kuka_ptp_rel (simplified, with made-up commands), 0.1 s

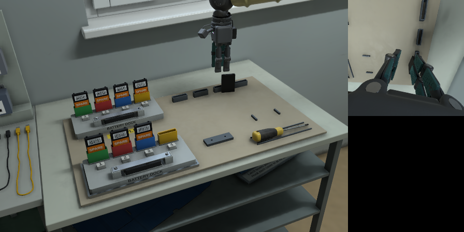R joints 118 43 55 82 113 79 -27, 857 -341 147, 0 1 -100, 85 -53 -1, 35. Torso joints 501. Base. Camera 71 503 667, 66 -52 -54, -64 -76 -5

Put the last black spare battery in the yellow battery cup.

PTP_REL {A1 -0.42, A2 0.59, A3 -0.36, A4 -0.76, A5 -0.34, A6 -0.42, A7 -0.39}
